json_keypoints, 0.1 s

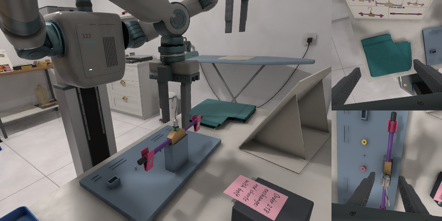R 594 -92 166, 0 0 -100, 100 4 0, 56. L 560 370 396, 0 0 -100, 0 -100 0, 128. Camera 918 -494 396, -62 70 -36, 76 65 -5
{"right": {"points": [593.6, -92.3, 285.5, 555.8, -93.2, 165.4, 632.1, -90.5, 165.6]}, "left": {"points": [560.3, 369.6, 515.7, 560.0, 295.6, 395.7, 560.0, 443.6, 395.7]}}

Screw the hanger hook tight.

{"right": {"points": [593.8, -92.7, 285.0, 561.7, -111.9, 164.7, 627.1, -72.7, 165.2]}, "left": {"points": [560.4, 369.1, 515.7, 560.1, 295.3, 395.6, 560.1, 443.3, 395.8]}}
